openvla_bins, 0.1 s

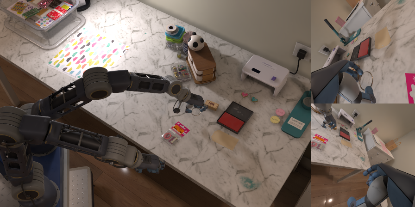R -16 236 1387, 5 60 80, 99 -14 4, 43, tips 13 1 99, 13 77 100, 5 37 63, -9 34 56. L 181 37 1746, 6 59 80, -99 10 -1, 23, tips 13 -14 91, 14 -63 91, 5 -37 54, -8 -35 49. Camera 1465, -6 -60 -80

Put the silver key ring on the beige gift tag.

128 128 128 128 128 128 136 128 128 128 128 128 128 128 128 128 128 128 128 139 140 119 128 128 129 27 128 128 128 128 128 128 128 128 128 128 128 128
